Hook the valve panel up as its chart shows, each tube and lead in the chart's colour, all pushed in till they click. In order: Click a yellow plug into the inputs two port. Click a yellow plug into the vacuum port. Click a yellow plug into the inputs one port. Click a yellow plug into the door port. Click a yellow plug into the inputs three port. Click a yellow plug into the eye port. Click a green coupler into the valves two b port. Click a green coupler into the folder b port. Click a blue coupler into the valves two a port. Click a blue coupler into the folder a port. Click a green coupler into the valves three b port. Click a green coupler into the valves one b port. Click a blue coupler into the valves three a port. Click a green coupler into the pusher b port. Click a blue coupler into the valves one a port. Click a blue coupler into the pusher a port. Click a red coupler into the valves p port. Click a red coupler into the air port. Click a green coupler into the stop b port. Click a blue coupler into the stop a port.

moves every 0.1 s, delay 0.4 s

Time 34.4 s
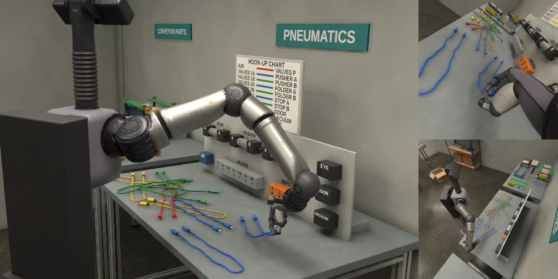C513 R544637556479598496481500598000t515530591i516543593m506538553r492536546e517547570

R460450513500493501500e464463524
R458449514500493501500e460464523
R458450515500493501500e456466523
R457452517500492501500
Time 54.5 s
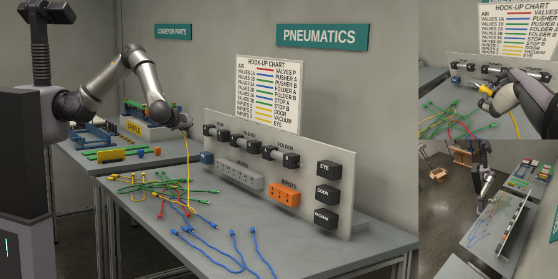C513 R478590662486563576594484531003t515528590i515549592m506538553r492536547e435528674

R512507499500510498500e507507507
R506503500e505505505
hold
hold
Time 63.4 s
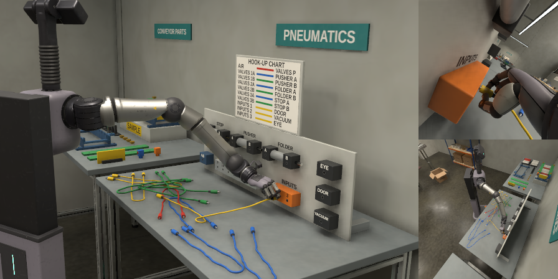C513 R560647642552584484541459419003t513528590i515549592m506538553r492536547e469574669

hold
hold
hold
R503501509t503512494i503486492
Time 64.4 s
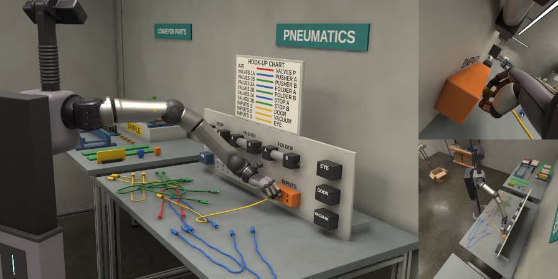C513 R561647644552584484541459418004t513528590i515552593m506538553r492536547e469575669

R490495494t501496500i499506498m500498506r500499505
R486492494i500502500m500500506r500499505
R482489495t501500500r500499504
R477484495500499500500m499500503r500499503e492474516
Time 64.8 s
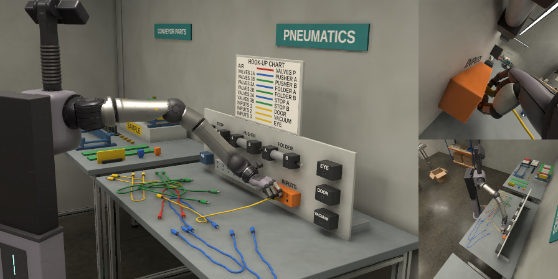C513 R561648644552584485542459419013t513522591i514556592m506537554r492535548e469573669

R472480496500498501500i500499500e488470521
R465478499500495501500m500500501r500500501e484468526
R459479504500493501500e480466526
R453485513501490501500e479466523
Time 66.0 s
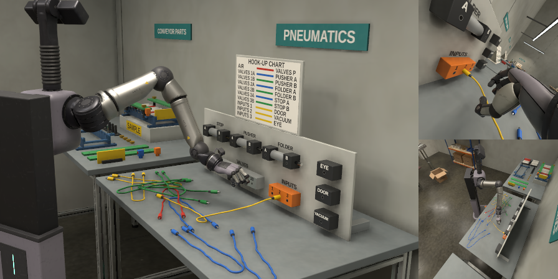C513 R526637652551586499562463431016t514520590i514559592m505536562r492534555e455544683

R492500505
R497499501500499500500
hold
R499499500
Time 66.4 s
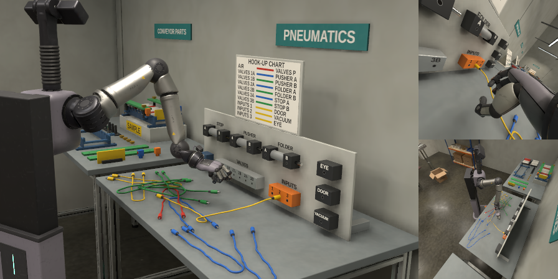C513 R514638660549587507572465440016t514520590i514559592m505536562r492534555e452540684

hold
B498496500
B493488500
B488479500
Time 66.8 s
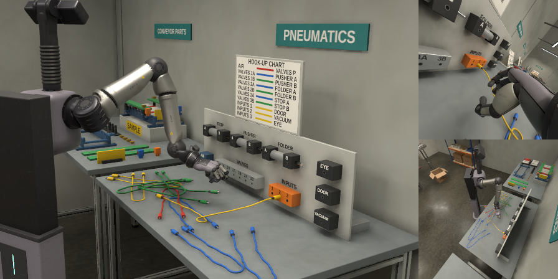C513 R513638661549587508573465441016t514520590i514559592m505536562r492534555e452540684

B483470500
B478462500
B474455500
B471450500
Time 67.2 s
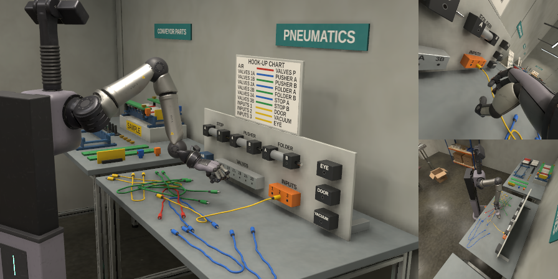C513 R515637658549587508572465441016t514520590i514559592m505536562r492534555e455540680

B469445500
B466441500
B465438500
B464437500
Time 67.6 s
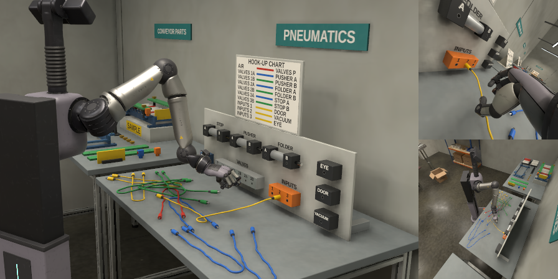C513 R525638639549587508572465441016t514520590i514559592m505536562r492534555e465540662

B464437500
B465439500
B467442500
B470447500
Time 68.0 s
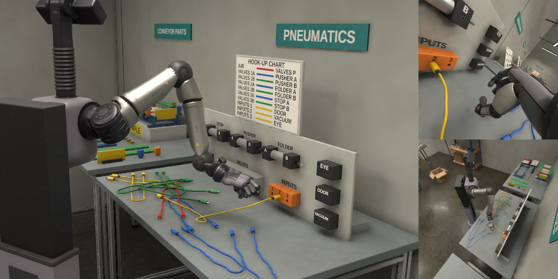C513 R540638614549587508573465441016t514520590i514559592m505536562r492534555e480540637

B472452500
B476458500
B480465500
B485474499
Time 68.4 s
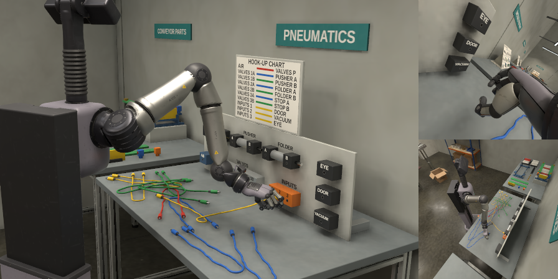C513 R554638590549587508573465441016t514520590i514559592m505536562r492534555e494540613

B490483500
B495491500
hold
hold
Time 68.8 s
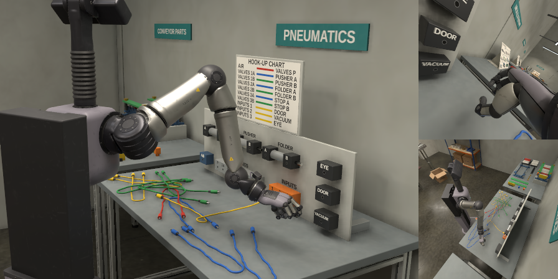C513 R563638574549587508572465441016t514520590i514559592m505536562r492534555e502539598

hold
hold
R494499505500498500500
R487499513501495501500
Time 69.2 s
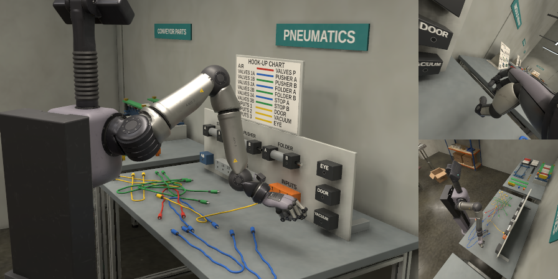C513 R564638573549587508572465441016t514520590i514559592m505536562r492534555e503539596

R475499526501490501500
R465499536501487502500
R458499544501484502500
R454499547501483503500
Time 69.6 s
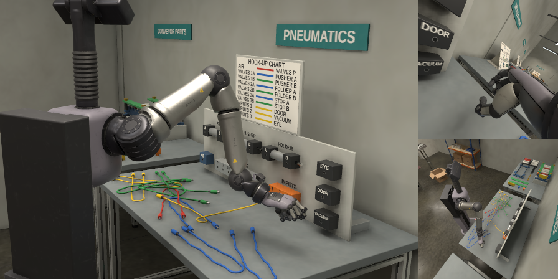C513 R562638574548587509574465442016t514520590i514559592m505536562r492534555e503539596

R453499549500482503500
R452500549500482503500
R452500550500482503500
R452500550500482503500
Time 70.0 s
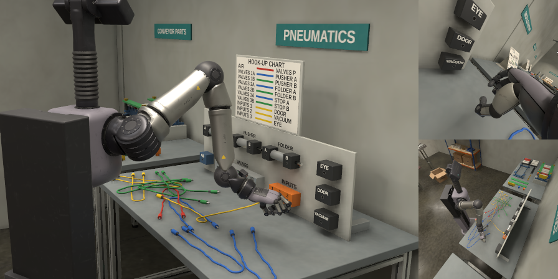C513 R548638590543588519585468457016t514520590i514559592m505536562r492534555e497536600

R453499550500482503500
R453499549500482503500
R453499549500482503500
R453500550500482503500
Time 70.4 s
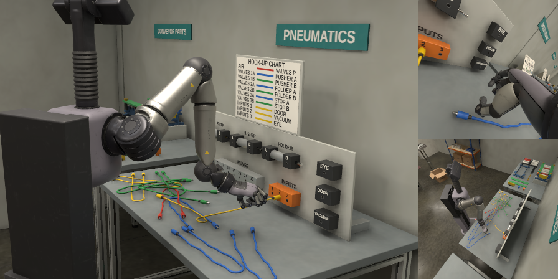C513 R531638608535590527593471476016t514520590i514559592m505536562r492534555e489534606

R453500550500482503500
R453499551500482503500
R452499550499482503500
R452500550499482503500e484497504
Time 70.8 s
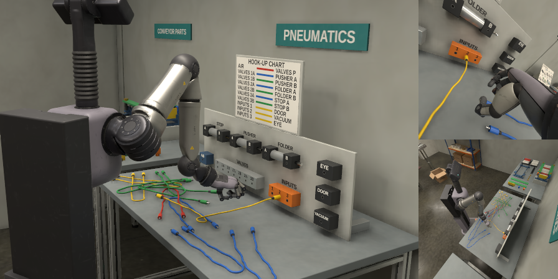C513 R517638623527591533596474494016t514520590i514559592m505536562r492534555e479532611

R452500549499482503500e488499503
R451500548499482503500e496501502
R449501545499482502500e497504504
R447503542498482502500e496506506
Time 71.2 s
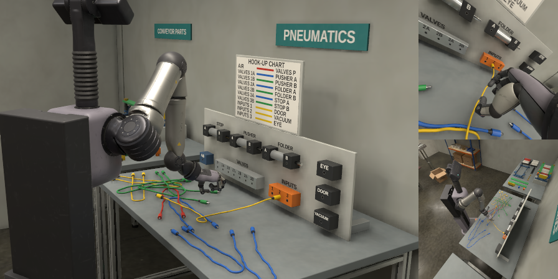C513 R501638640517592536596477515016t514520590i514559592m505536562r492534555e470531614

R445504540498481502500e500510507
R444505538498481503500e499511509
R444506536498481503500e505516510
R448509534498482503500e501518512
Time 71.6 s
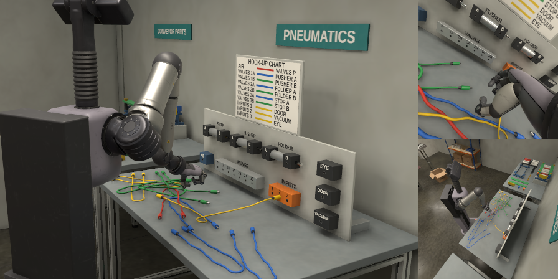C513 R484639656507593537592480535016t514520590i514559592m505536562r492534555e468532615

R458516527498483502500e504523513
R470521520499485502500e509528513
R483523511499489501500e513527511
R493520505500492501500
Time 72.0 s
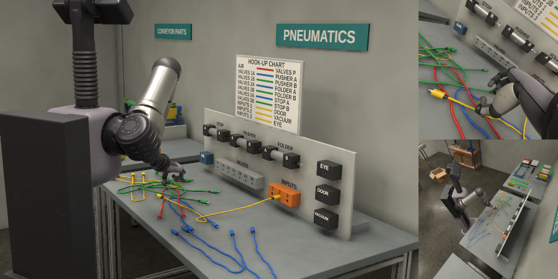C513 R463641670495594534581484557016t514520590i514559592m505536562r492534555e468537619

R498513501
hold
hold
hold
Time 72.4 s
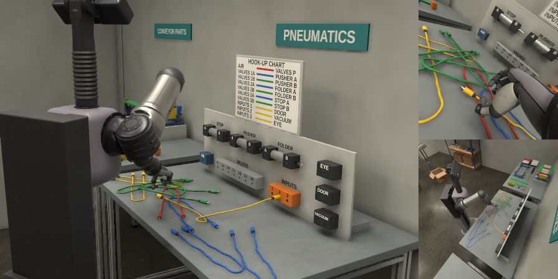C513 R457648674490594532574486566016t514520590i514559592m505536562r492534555e471545623

hold
hold
hold
R500500499
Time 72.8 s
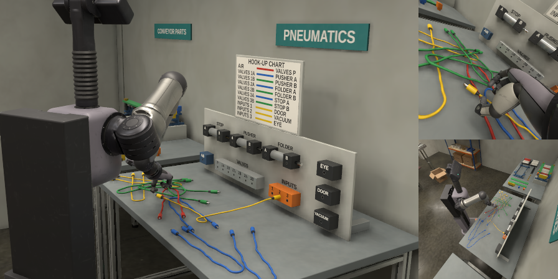C513 R457650674489594532572486567016t514520590i514559592m505536562r492534555e472547623

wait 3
Rt499496500i499504500
Rt499489501i499512502
Rt499484508i499519511
Rt500483513i500524512
Rt500480510i500518507
hold
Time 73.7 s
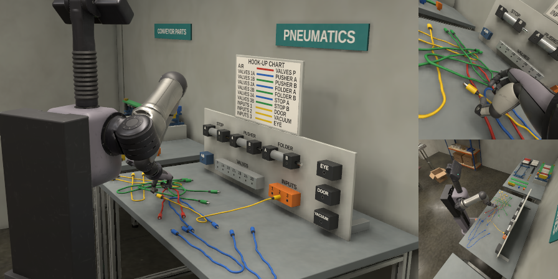C513 R457650674489594532572486567023t513515591i513564592m505536562r492534555e472547623

hold
hold
Rt500499500
hold
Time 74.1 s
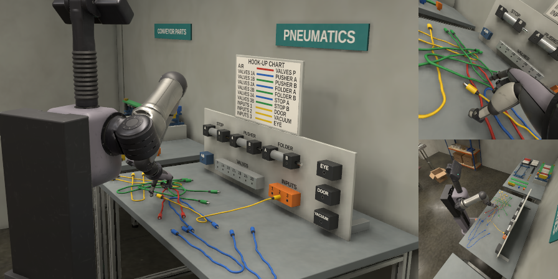C513 R457650674489594532572486567060t513491603i513589604m505536562r492534555e472547623

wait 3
R497499500498500502500
R494499500496500504500
R490499500492500508500
R486500500490500511500
R484501500488500512500
R484502500489500512500
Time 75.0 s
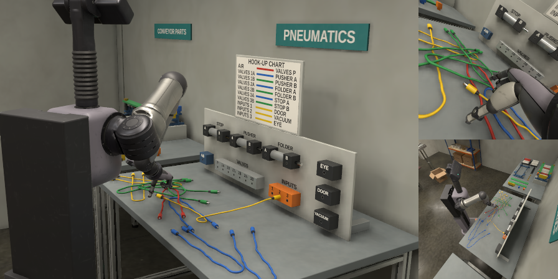C513 R456650674488594531573487568061t513490603i513589604m505536562r492534555e472546623

R487504500491500509500
R491507500494500507500
R495508500
R498507500
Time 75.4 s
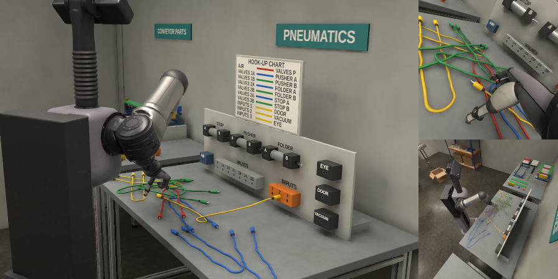C513 R452650674476595520573504568061t513490603i513589604m505536562r492534555e473544622

R500506501
R502505502
R503506502
R503507502
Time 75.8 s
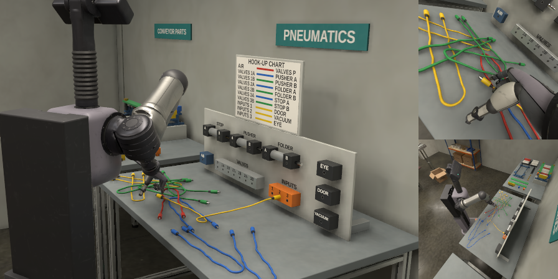C513 R449653674469594513573514567061t513490603i513589604m505536562r492534555e473546623

R504507503
R505505504
R507504507
R510504510
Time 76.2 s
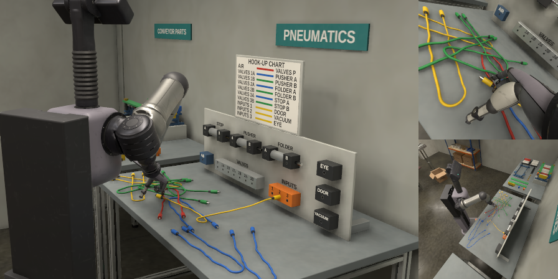C513 R449655674469594513573514567061t513490603i513589604m505536562r492534555e473548623

R512504512
R512504512i501509497
R509499509i501514496
R506493506499500500500t499504501i500508497
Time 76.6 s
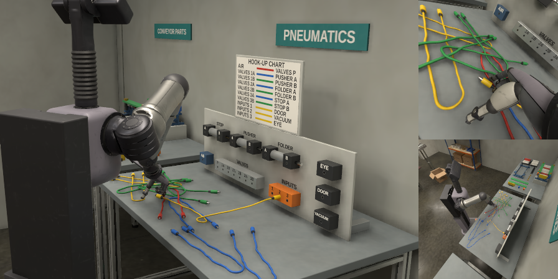C513 R451656675470594514573513567058t513490603i512584605m505536562r492534555e474549624

R504489501502500497500t500509500i499497492
R503486495505500494500t500512495i500487489
R504488489509500490500t500513488i500487487
R505490486511500488500t500511487i501490492
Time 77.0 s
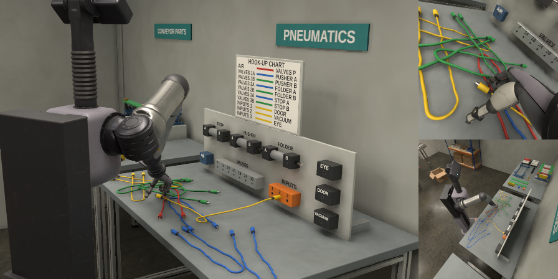C513 R454655678470594514573514567058t513490603i513584606m505536562r492534555e474548623

R505493486512500488500t500511491i501489497
R504495488511500489500t501511496i501491499
R502497492508500492500t501509499
Rt500503499i500498499
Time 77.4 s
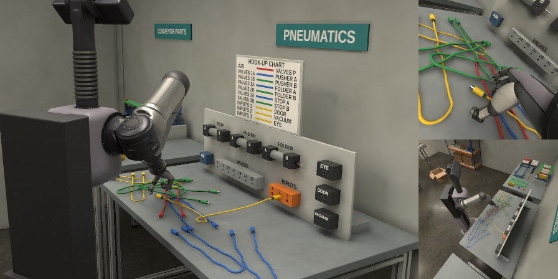C513 R456651677477595520573504568035t513506597i513570593m505536562r492534555e474546622

R500499499t500509497i501491496m500500498r500500498
Rt500499500i500500501m499500500r500500501
Rt501500500i500501501m500500501r500500501
R500500500t501500501i500501502
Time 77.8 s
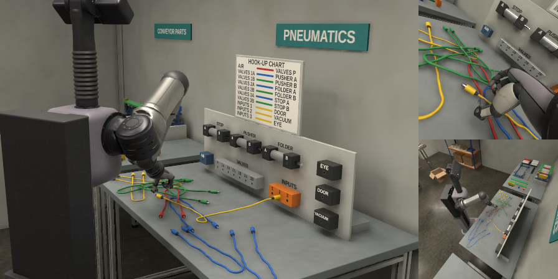C513 R458650674488594531573487567018t514517591i514560591m505536562r492534555e473546623

R498502503500499500500t500503501
R497505506t500501500i500498500
R495510512500497500500t500508497i501491496m500500498r500500498
R494514515500497500500t500502499i500497499m500500499r500500499
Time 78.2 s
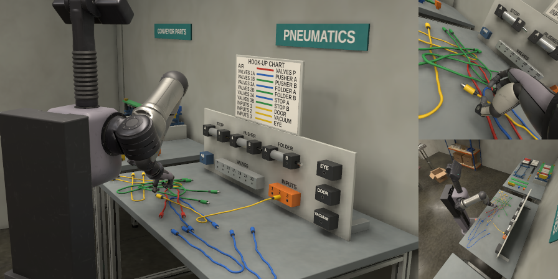C513 R458650674489594532573486567016t514519590i514558591m505536562r492534556e473546623

R494517514500497500500t501507498i501494498m500500498r500500498
R495518511500498500500t500498502i499504502m500500501r500500501
R497517506
R498515502i499505502
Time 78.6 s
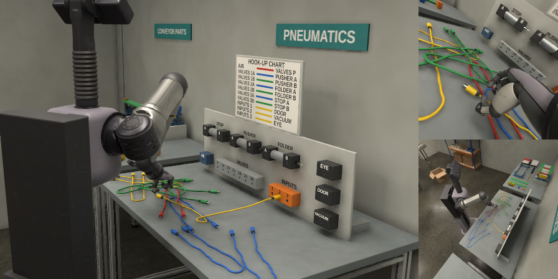C513 R457652676488594531571486569007t514525589i515552590m505537562r492534555e472549624

R499511500
R500508500t500495500i500504500
R501503501t499494500i499505500
R502500502
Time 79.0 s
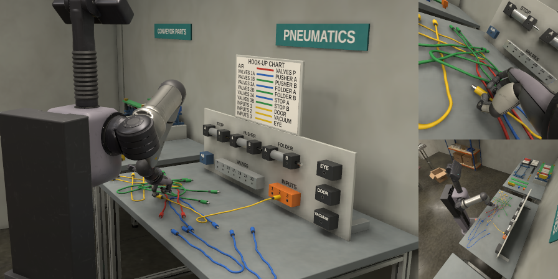C513 R456659680487594531570486570009t514524591i514555591m506536562r492534555e471555627

R502499502
R502500502t500504500i500495500
Ri501495500
R499501499i501495500
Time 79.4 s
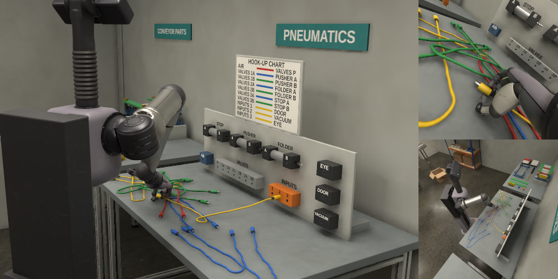C513 R456661680487594531570486570016t514520590i514559592m505536562r492534555e471557627

Ri501495500
Rt500502500i500495500
Ri500495500
Rt500502501i500495500
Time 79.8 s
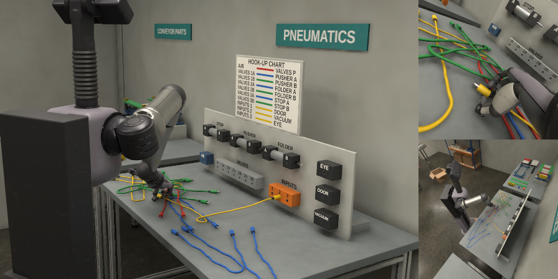C513 R457661681487594531570486570012t514522590i514556592m506536562r492534555e471557627

Rt500503501i500495500
Rt501503499i501496498
Rt502512494i503488492m500500498r500500498
Rt503521487i505481485m500500497
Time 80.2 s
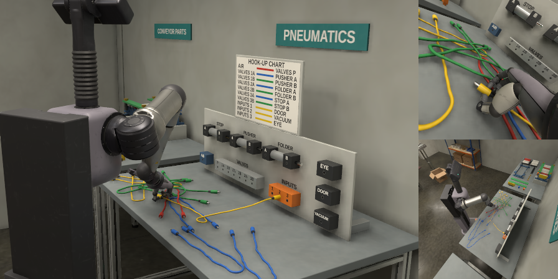C513 R456661680487594531570486570007t514525590i515551592m506536562r492534555e471557627

Rt502518490i504484489r500500497
Rt501512494i502488493m500500497
R499496500t501508496i502491495r500500498
R499492500m500500497r500500498
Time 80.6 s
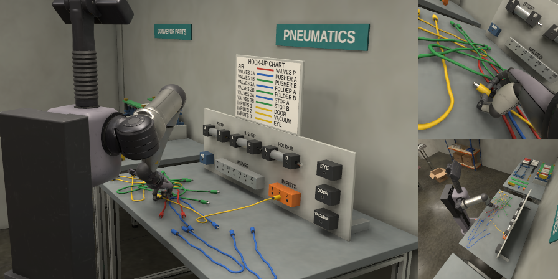C513 R456661680487594531570487570003t515526590i515548591m506536561r492534554e471557627

R500483499t501509496r500500498
R500475499500501500500
R502467498500503500500m500500498r500500498
R504463496500505500500
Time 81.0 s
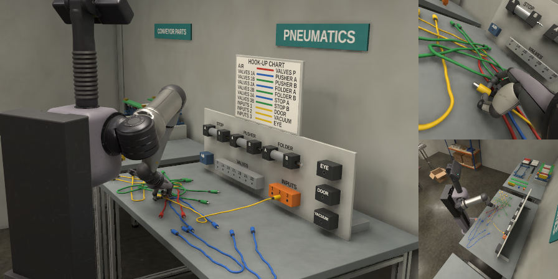C513 R456660680487594531570486570003t515527590i517548591m506537558r492534552e471557627

R509461491499509500500
R515461486499514500500m500501498r500501499
R522462481498519501500
R527463477498522501500t502512494i501489493r500501499
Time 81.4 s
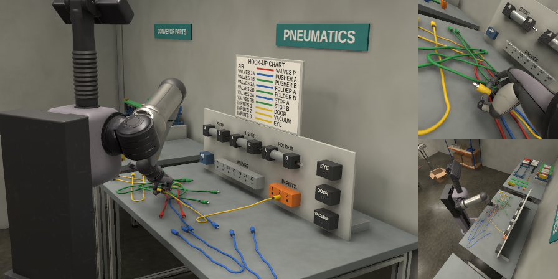C513 R457652680488594531571486569003t514527590i517548591m506537555r492534549e471548624

R529464475498524501500t503514493i502487492r500501499
R530464474498524501500t503516491i502485490
R530465473498525501500t503519489i504484488r500501499
R531465473498525501500t503520488i504482487
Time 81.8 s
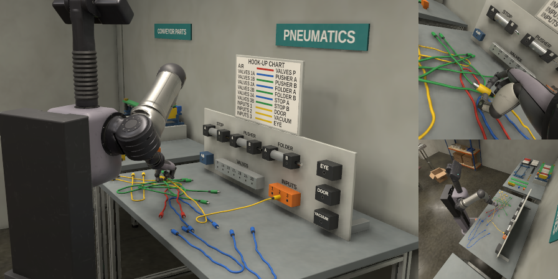C513 R463639675492595532582488556004t514527590i517548591m506538553r492535548e472536617

R531466472498525501500t503521487i504481486
R532469471498524501500
R534477466498523501500
R537485461498522501500
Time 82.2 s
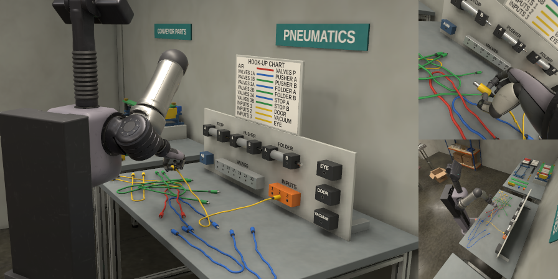C513 R473627667500595531595490531003t515527589i516548591m506538553r492536547e474526608

R539494455498521501500
R541499451498521501500
R541503449499521502500
R541504448499520502500t503518489i504482488
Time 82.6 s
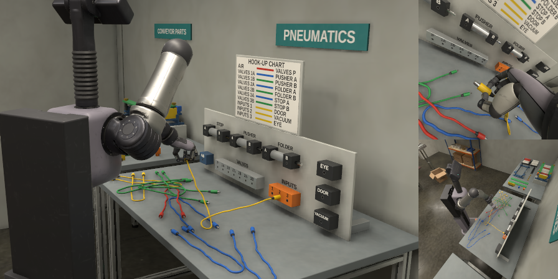C513 R485617656507596528600492504003t515528589i516548591m506538553r492536547e479520598

R541504449499520501500t502516491i503484490
R541504449499520501500t503518489i504482488
R541504449499520501500i504483488
R541504449499520501500i504482487
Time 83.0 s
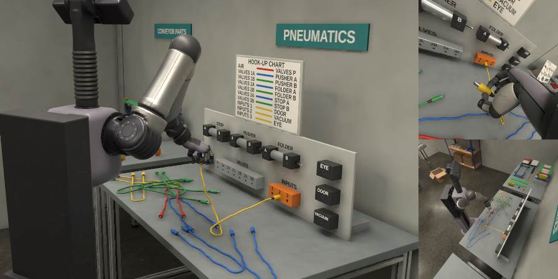C513 R499617639511596525598494479003t515528589i516548591m506538553r492536547e486518588

R541504449499520501500t503520487i505480485
R540506450499520501500t502520487
R541510454500519501500
R541516459500518501500
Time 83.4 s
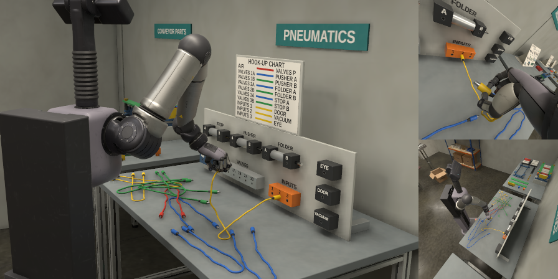C513 R514618622514597521590496457003t516528589i515548591m506538553r492536547e492518577

R542524465500516501500e523519490
R543531471499514501500
R543537474500513501500
R543539476500513500500
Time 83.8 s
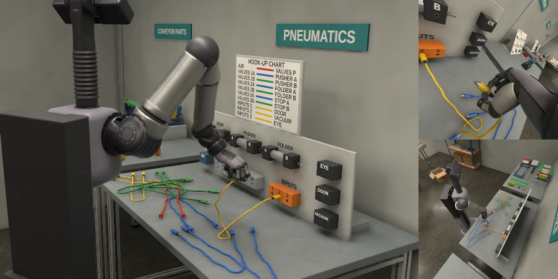C513 R528621605517597517578498438003t516528589i515548591m506538553r492536547e497520568

R543539477500513500500
R543538478500513500500
R542536482500513500500
R541533488500512500500
